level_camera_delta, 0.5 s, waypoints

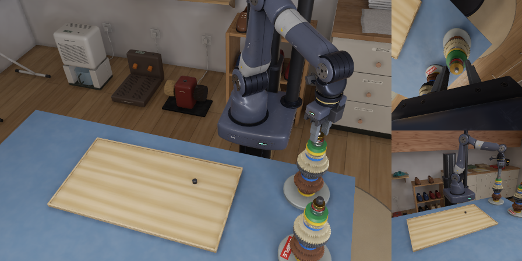R 310 743 765, 0 100 -1, 80 1 60, 37. Base. Camera 1017, -4 68 73, 100 6 0

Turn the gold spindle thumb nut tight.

R500501500501366501500 B500500500
